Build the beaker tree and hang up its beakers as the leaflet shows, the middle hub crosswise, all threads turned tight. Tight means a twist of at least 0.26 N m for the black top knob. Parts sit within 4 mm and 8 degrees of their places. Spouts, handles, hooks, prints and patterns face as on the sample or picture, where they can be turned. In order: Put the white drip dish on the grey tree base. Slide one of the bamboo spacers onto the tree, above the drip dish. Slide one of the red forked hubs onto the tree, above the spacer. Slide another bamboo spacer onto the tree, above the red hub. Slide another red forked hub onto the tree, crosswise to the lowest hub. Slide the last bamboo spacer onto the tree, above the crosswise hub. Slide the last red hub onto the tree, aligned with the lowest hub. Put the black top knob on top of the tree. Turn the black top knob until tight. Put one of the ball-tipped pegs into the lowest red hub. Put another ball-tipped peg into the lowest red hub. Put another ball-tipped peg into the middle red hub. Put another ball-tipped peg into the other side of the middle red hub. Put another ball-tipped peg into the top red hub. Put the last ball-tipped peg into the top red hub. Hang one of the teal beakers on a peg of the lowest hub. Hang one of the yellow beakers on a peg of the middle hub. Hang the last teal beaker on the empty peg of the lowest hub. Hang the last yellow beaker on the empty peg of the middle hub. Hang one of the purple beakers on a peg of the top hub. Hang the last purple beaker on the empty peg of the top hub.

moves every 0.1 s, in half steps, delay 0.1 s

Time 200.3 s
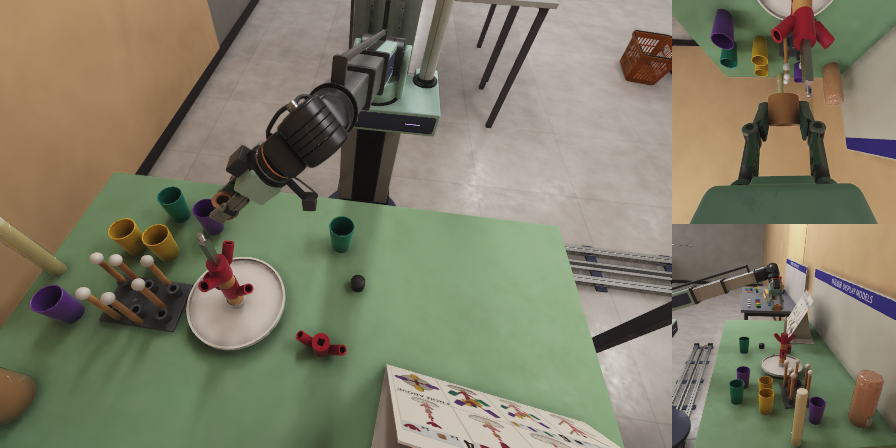C555 R453612336430571504495500400036e500581359

R445496452
R466512470
R484514487
hold
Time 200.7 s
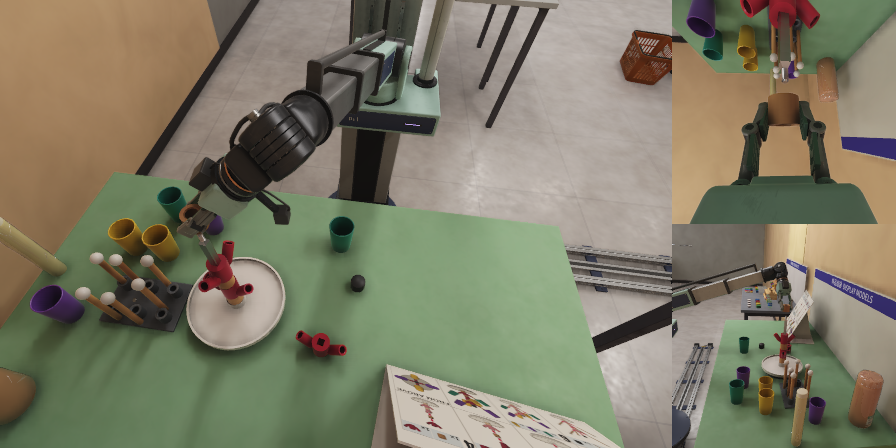C555 R444611329430572503496500400036e491579350

hold
hold
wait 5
R500510500
R498520498
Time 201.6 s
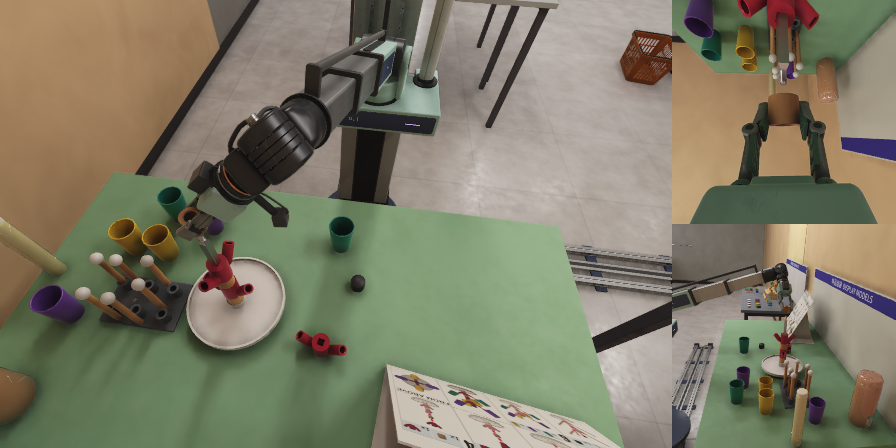C555 R444612329430571503496500400036e490580349

R498528498
R498532500
R500532500
R500534500
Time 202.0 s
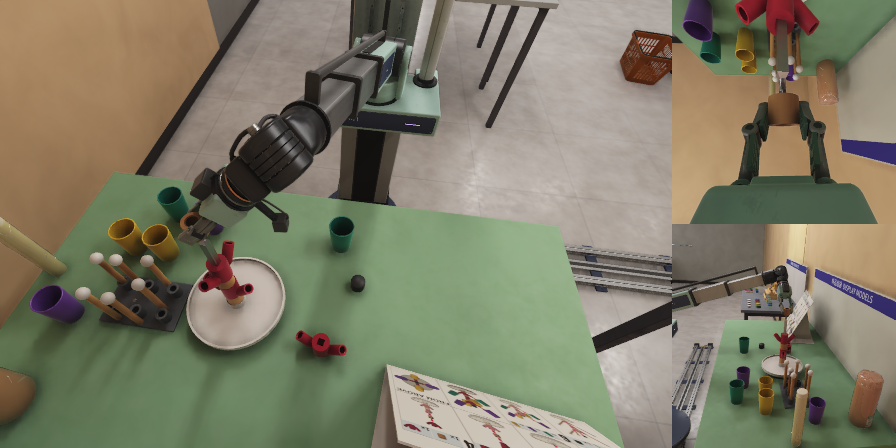C555 R443615328430571503496500400036e490583349

R500534500
R500534500
R500534500
R500536500
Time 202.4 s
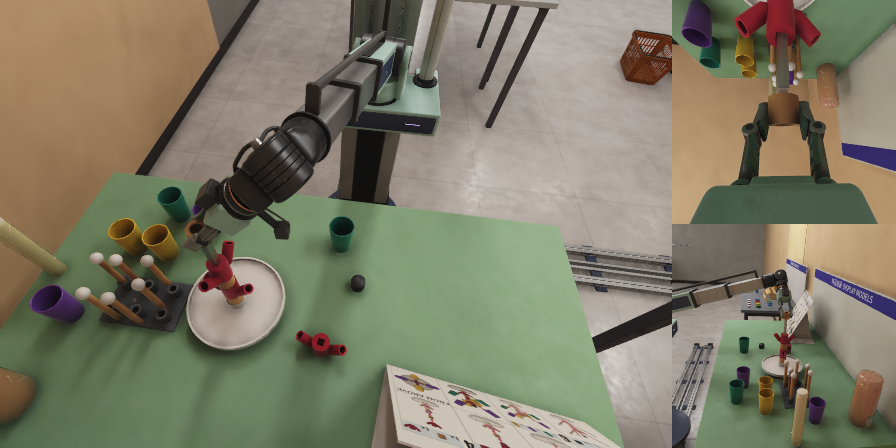C555 R443621328430571503496500400036e490588349

R500548500
R500560500
R500570500
R500572500
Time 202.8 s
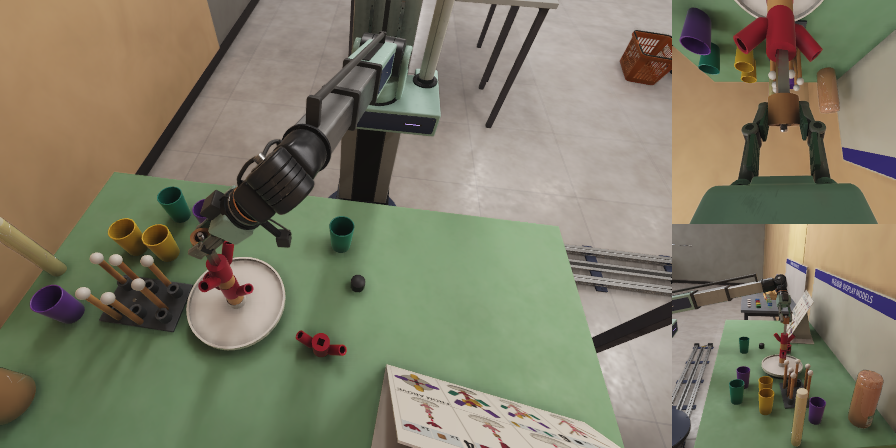C555 R443628328430571503496500400036e490594350

R500564500
R500552500
R500538500
R500530500
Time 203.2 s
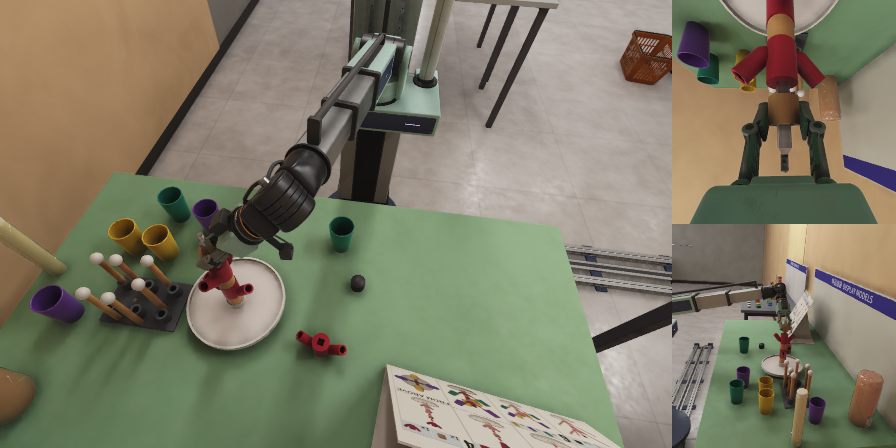C555 R443639328430571503496500400036e490603350

hold
hold
hold
hold
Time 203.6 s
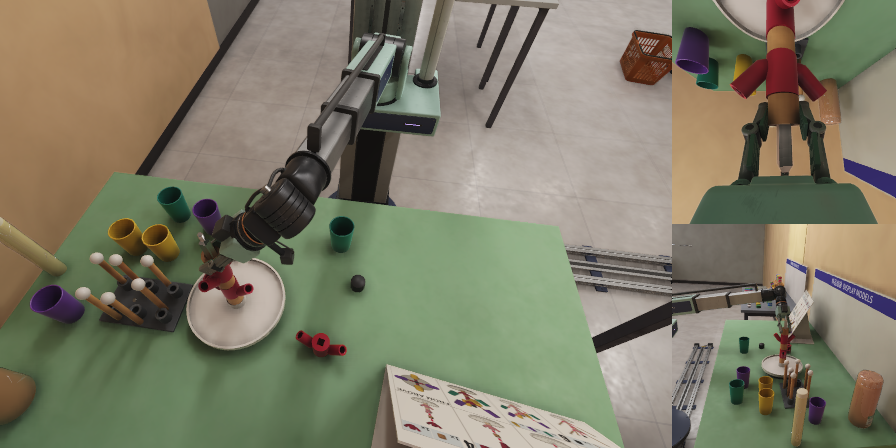C555 R443642328430571503496500400036e490607350

R500500500500500500515
hold
hold
hold
hold
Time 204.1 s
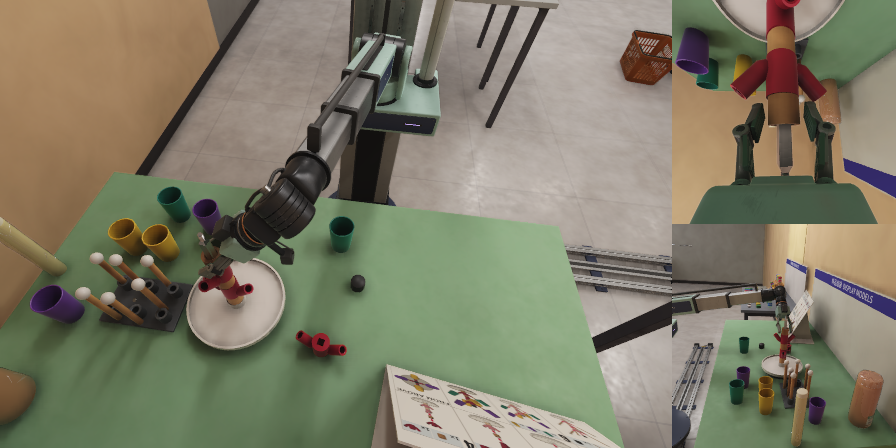C555 R443643328430571503496500400051e490607350

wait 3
R510490500
R520480499
R535464498
R547456496
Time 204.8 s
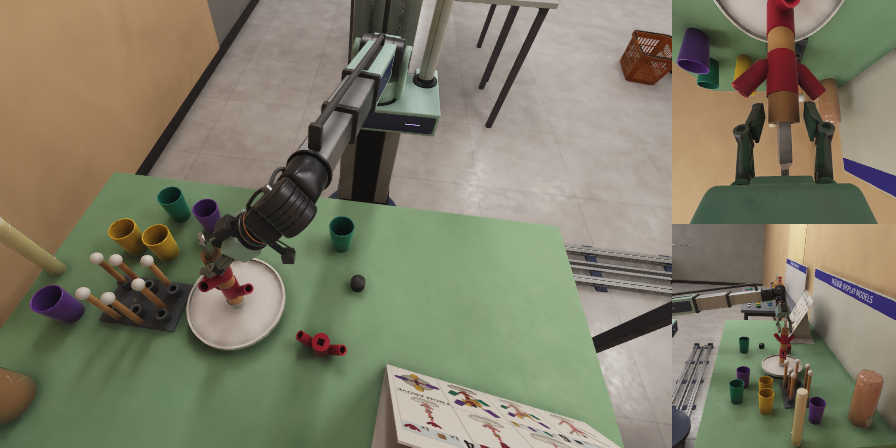C555 R444641328430572503496500400051e491606350

R569462485499502494500
R592480473498506486500
R609510455496512475500
R615538444493516468507
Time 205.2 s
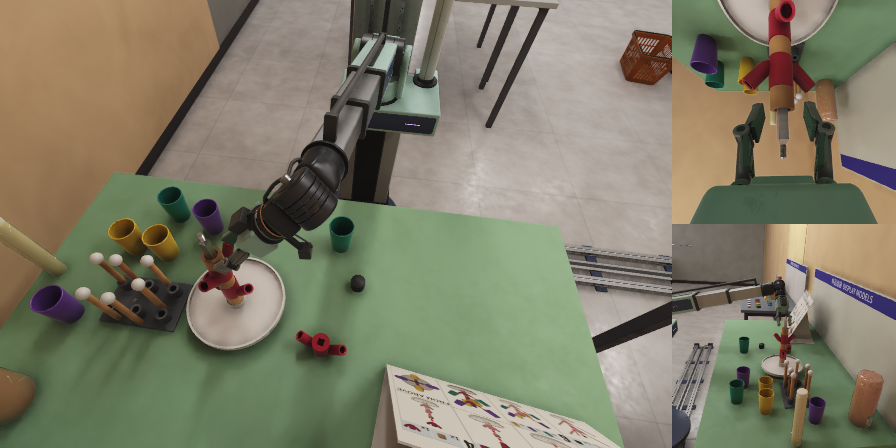C555 R454636327432573503495499400051e499600348

R614562438494518464500
R610574437492518462513
R608582437492518460500
R604588438492518460503
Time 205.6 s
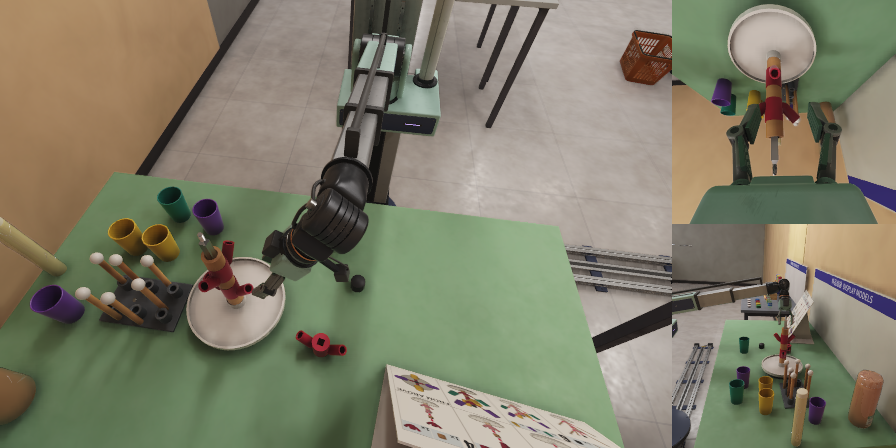C555 R472643318447584506486498401065e507601338

R602594438492518460500
R597598439492516462500
R587606443494516464500
R573610451493514468500
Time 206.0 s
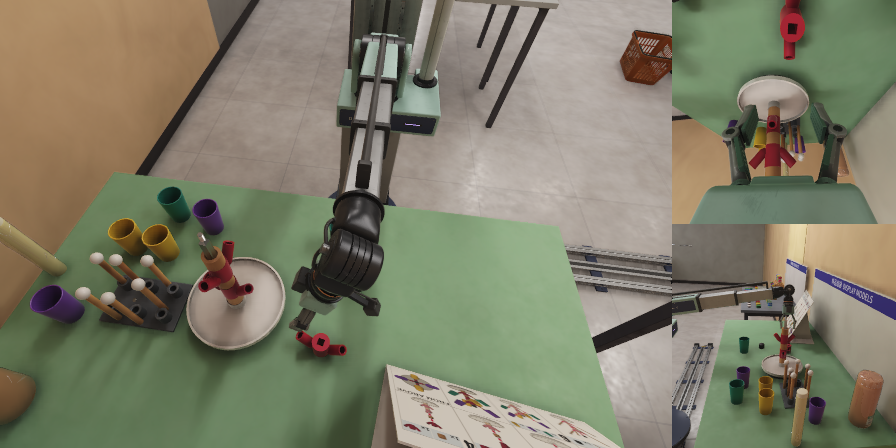C555 R489658308466594507476498403068e512609328

R551610464496512475500
R530600477497508481500
R512580490498504489500
R500558498
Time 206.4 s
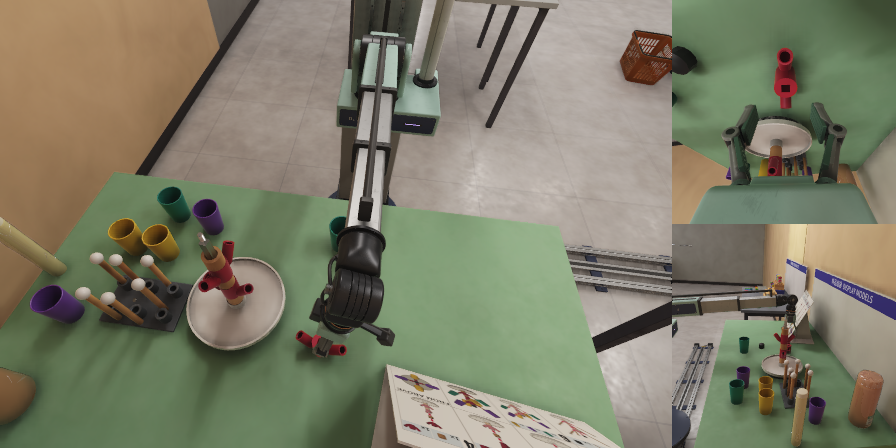C555 R499675301481598506469500405068e513622322

R498534502
hold
hold
hold
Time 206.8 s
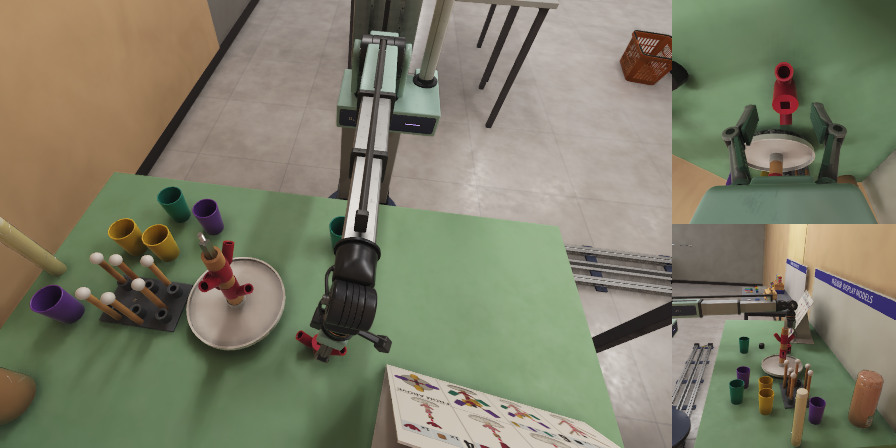C555 R499682301483598506468500405068e512628322

hold
R496512499501500504500
R492526501503500509500
R488542502506500515500
R486552502507500517500
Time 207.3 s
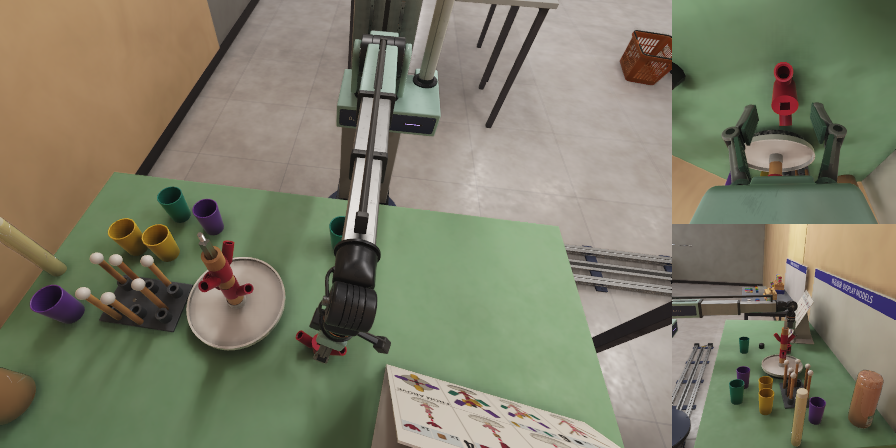C555 R498684301482598506468500405068e512630322

R488552502507500519500
R489548502505500517500
R491540503504500513500
R491530503502500511500
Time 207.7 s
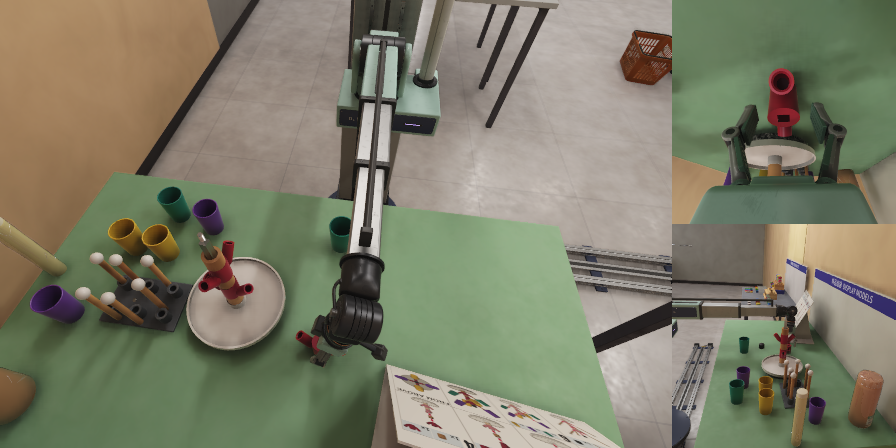C555 R496692301472596510468500405068e515638321

R493518503503500507500
R498510502
hold
R500500500500500500460
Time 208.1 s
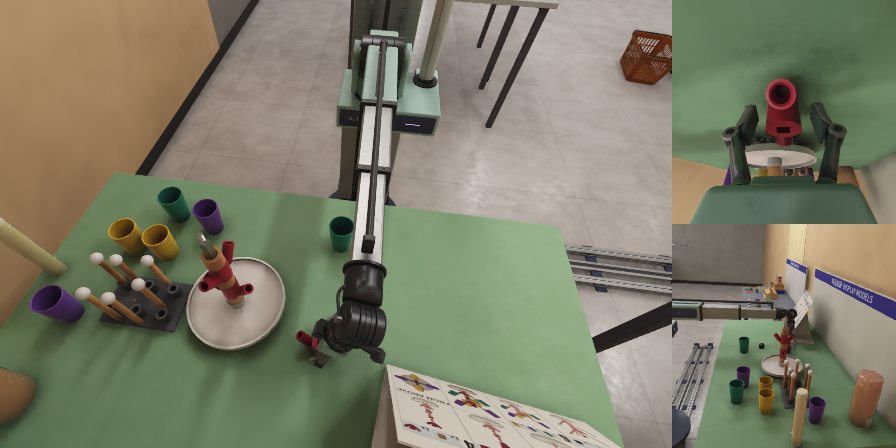C555 R495696302468594511468500405068e517642320

R500500500500500500460
R500500500500500500460
R500500500500500500460
R500500500500500500490
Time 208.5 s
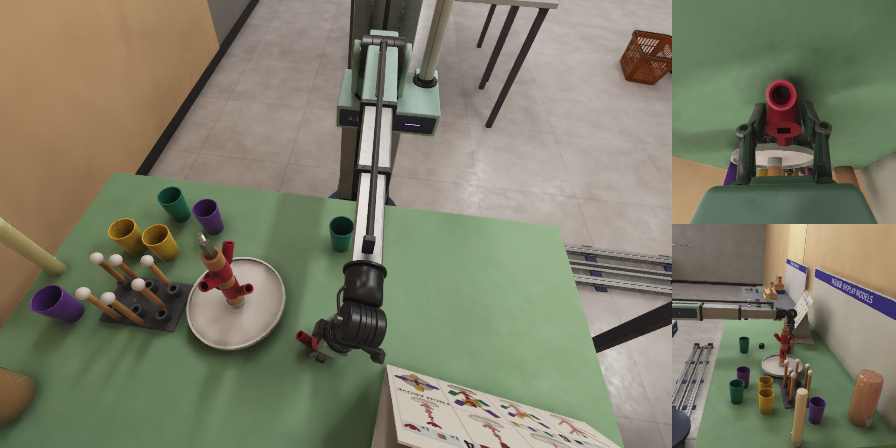C555 R495696302468594511468500405040e517642320

R500500500500500500490
R500500500500500500490
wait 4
R500486500
R500470500
R498446502
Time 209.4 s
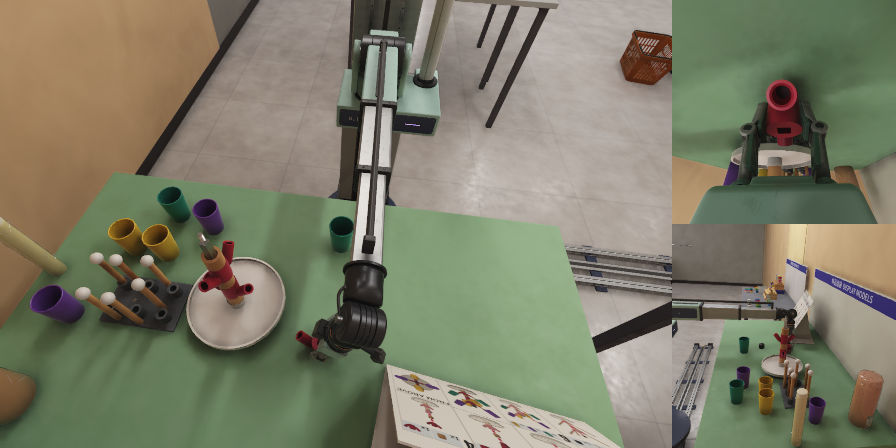C555 R495696302468594511468500405039e517642320

R495428503
R485404508
R473386514
R460374520
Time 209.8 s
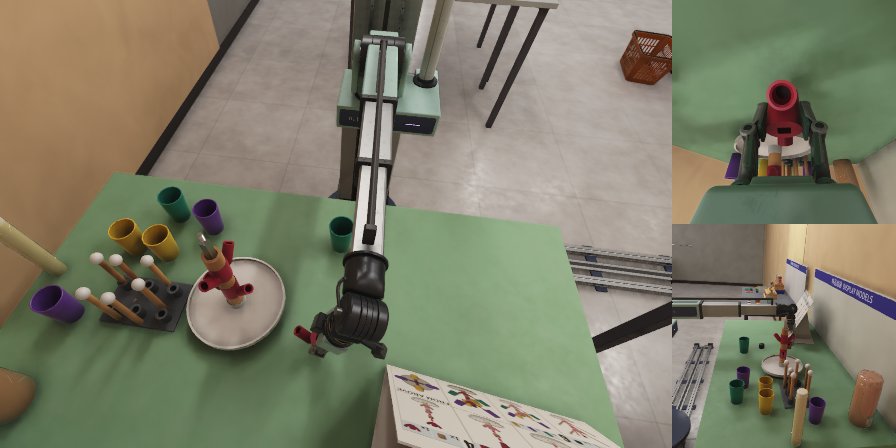C555 R494686302468594511468500405039e516633321

R451370524
R445370527500498502500
R440372529
R436372532
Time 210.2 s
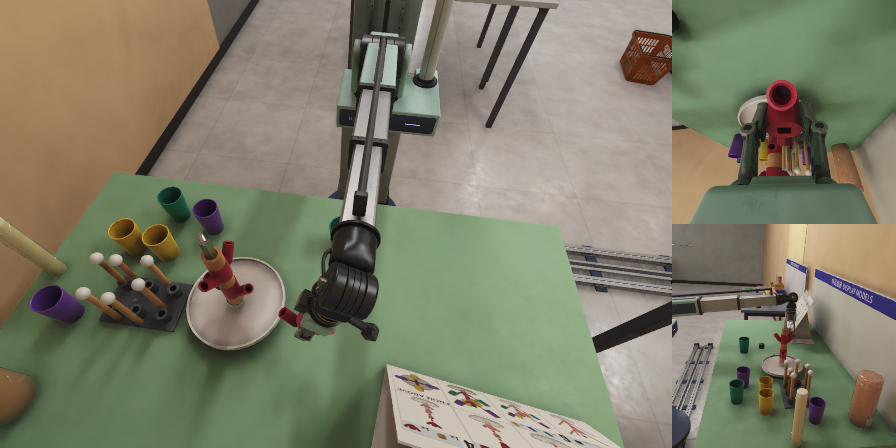C555 R487665305468594511468500405039e510615324

R434374532
R434374534
R431376535500498500500
R429378537
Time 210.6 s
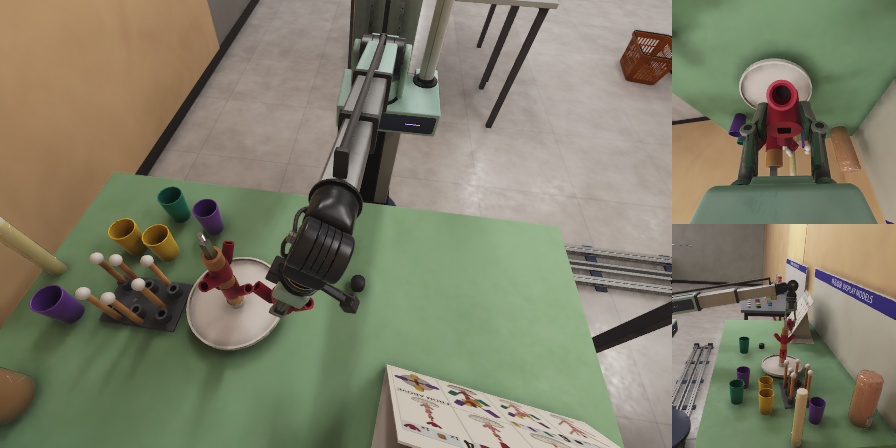C555 R477645310467594510469500405039e501597328

R425380538
R424382540
R420386541
R417392547
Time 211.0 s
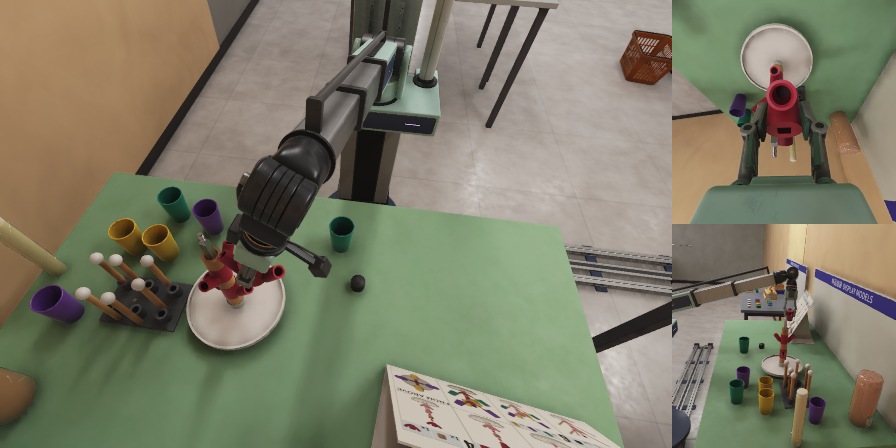C555 R465626316467594510470500405039e490580333

R411404550
R414432553502498500500
R420460552
R441490539
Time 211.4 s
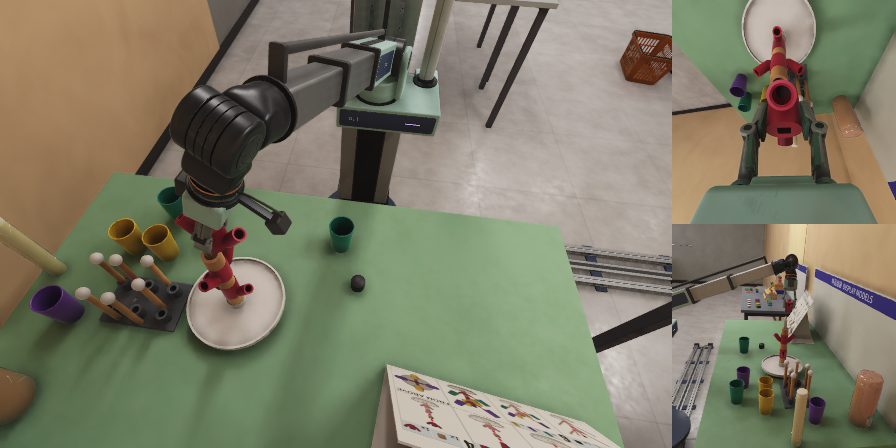C555 R452610324468594510470500405039e478566340

R462508524
R482512513
hold
hold
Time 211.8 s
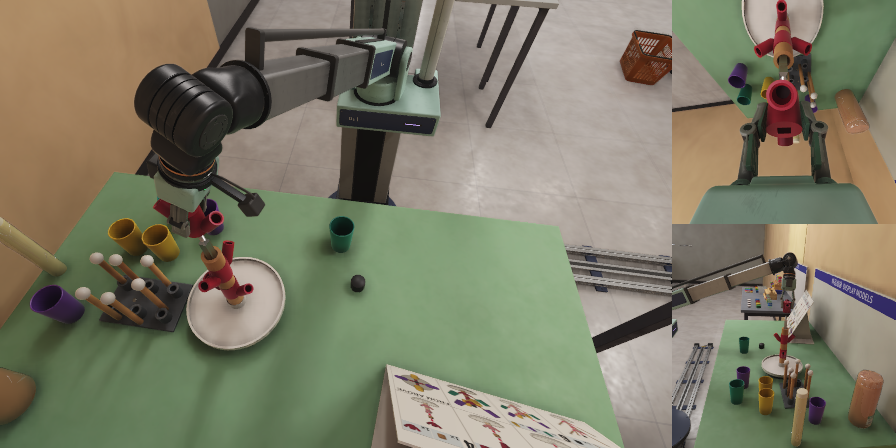C555 R444609328467594510471500404039e471565344

hold
hold
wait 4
R500510498
R498522498
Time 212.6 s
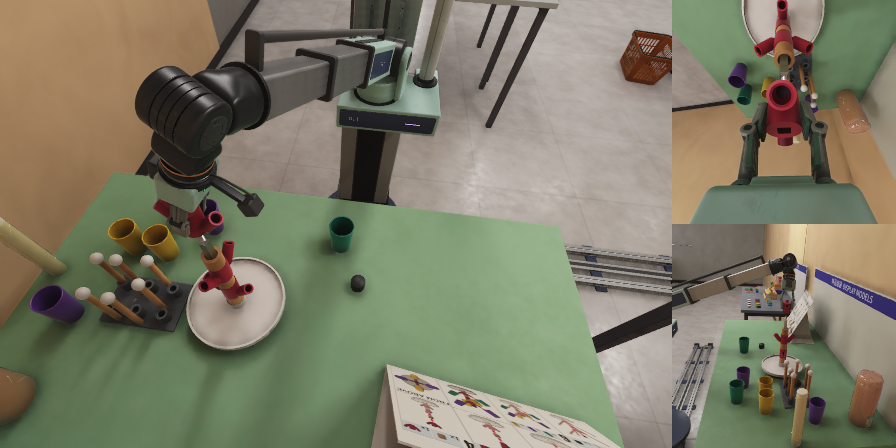C555 R443610329467594510471500404039e471566344

R498530498
R498534498
R500536498
R500538498
